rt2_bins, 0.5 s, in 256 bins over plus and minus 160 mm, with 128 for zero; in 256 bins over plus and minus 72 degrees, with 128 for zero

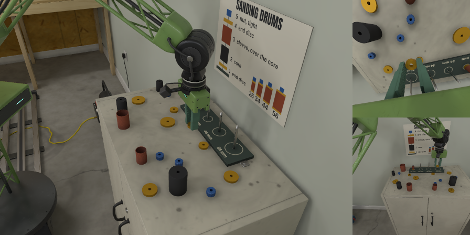R 983 -96 120, 0 -1 -100, -57 82 0, 25. Base. Camera 1069 -783 656, -15 79 -59, 98 20 1

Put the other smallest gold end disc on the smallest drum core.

0 125 222 122 128 128 128 216 128 128 128
